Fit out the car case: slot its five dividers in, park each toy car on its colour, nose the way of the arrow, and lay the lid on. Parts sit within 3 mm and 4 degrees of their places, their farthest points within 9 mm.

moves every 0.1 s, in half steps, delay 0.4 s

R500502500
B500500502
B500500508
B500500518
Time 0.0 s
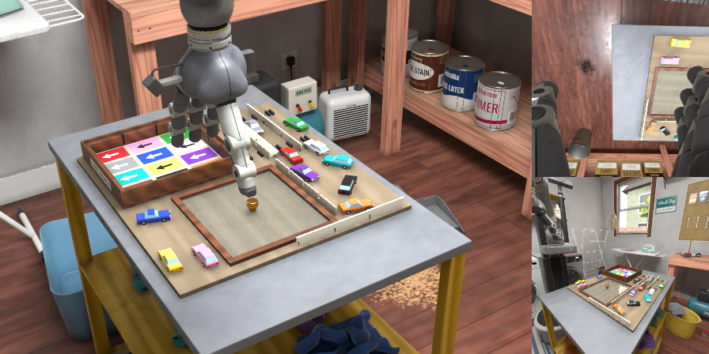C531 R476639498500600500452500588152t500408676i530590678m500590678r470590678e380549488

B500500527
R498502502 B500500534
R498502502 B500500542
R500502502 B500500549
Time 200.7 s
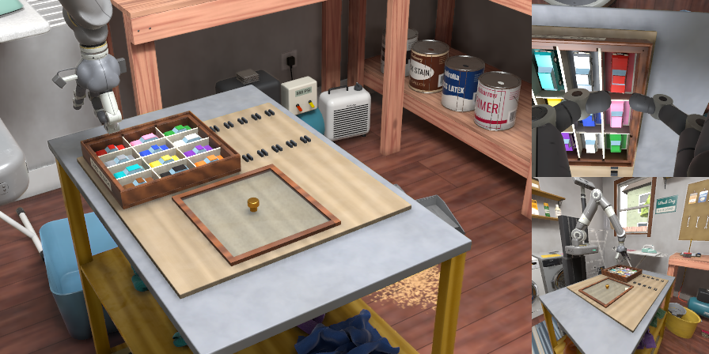C531 R399701643500600500451500587020t500477658i530623659m500520660r470624657e368551592

Rt500466498m500532497
Rt500481496
hold
hold
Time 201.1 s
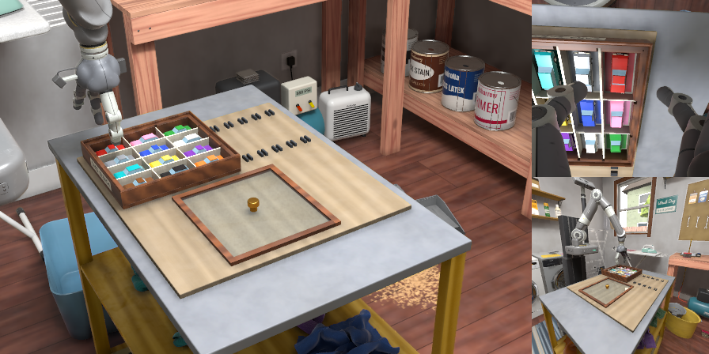C531 R399701643500600500451500587111t500434680i530623659m500569682r470624657e368551592

R504500494t500508499i500502498m500492500
R516500486t500512499m500488500
R543502467m500489500
R569502449t500508498m500489499
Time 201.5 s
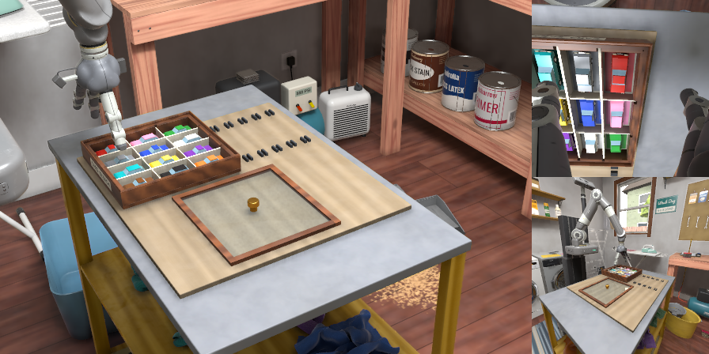C531 R399701643500600500451500587152t500407677i530623659m500590678r470624657e368551592

R591500434t500508499m500489499
R605500424t500508500m500489500e556510485
R609500420t500507500m500488500
R609500420t500507500m500487500
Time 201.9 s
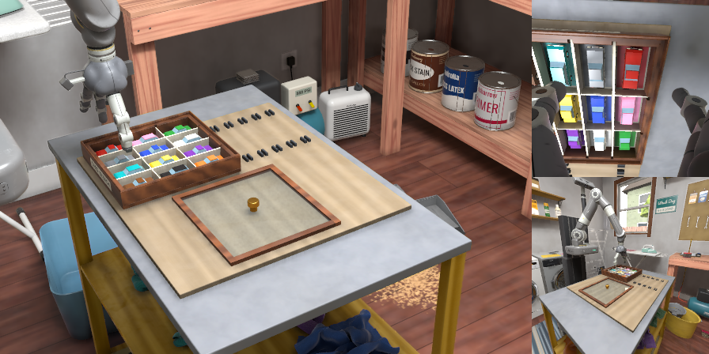C531 R405701638500600500450500587136t500419676i530622660m500578678r470624657e370551590

R611500418t500507500m500488500
R611502418t500508500m500488500
R609502420t500508500m500488500
R609502420t500509500m500488500
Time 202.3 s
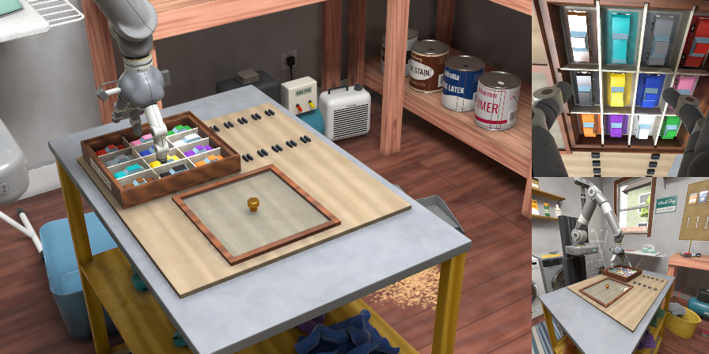C531 R429701622500600500450499587113t500427676i530622660m500564678r470624657e380551584

R609502420500498498500t500510500m500488500e568534487
R607500420t500510500m500488500
R599500428t500510500m500488500
R587504435t500509500m500488500
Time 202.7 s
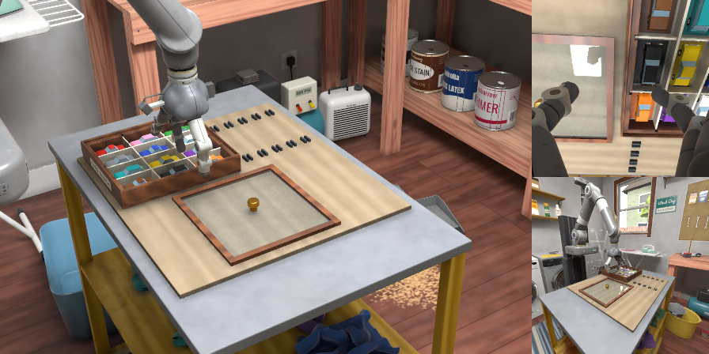C531 R453701605499600500450499587091t500435676i530622660m500549678r470624657e393553578

R559518455t500511500m500495500
R532530475t500511500m500495500
R512536490t500512500
R502532498t500512500
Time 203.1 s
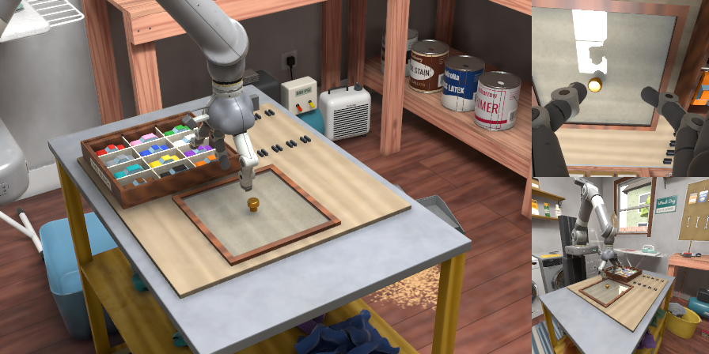C531 R477701588499600501450499586066t500446676i530622660m500535678r470624657e406559572

R496520500t500512499
Rt500504499i500502498m500494499r500499501
Rt500512497i500499500m500480494r500495505
Rt500502500i500503497m500497500r500501500
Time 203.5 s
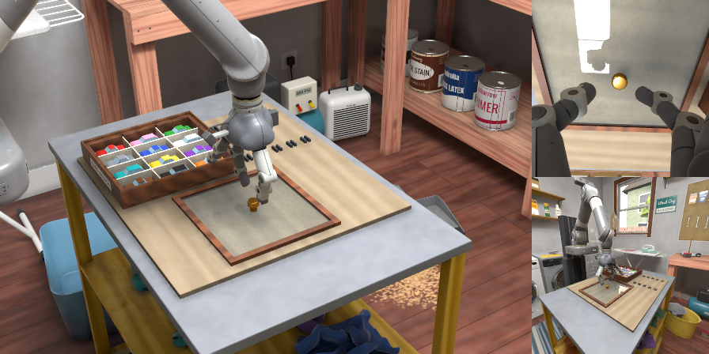C531 R484708583500600500450499586046t500460676i530622660m500529678r470624657e415566570

R498504500t500512497i500502499m500489496r500496503
R498518500t500500501i500508493m500512503r500502498
R500532500498500500500i500505496r500503497
R502534498r500503497
